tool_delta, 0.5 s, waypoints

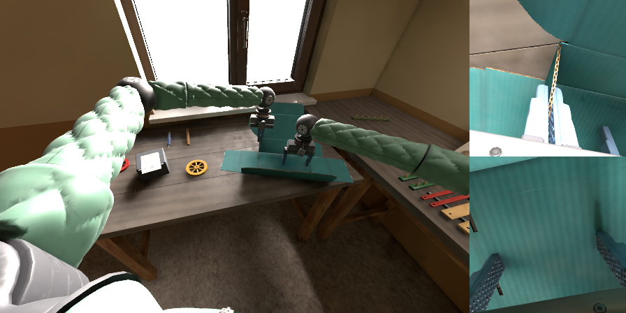R 290 588 596, 0 100 0, -100 0 9, 100. L 128 532 710, -2 99 -14, 99 0 -13, 2. Base. Head 17 42. Camera 602, 0 68 74, 100 0 0

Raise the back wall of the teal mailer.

R501499513500500501501 L471499502500545501498 B500500500 E500500
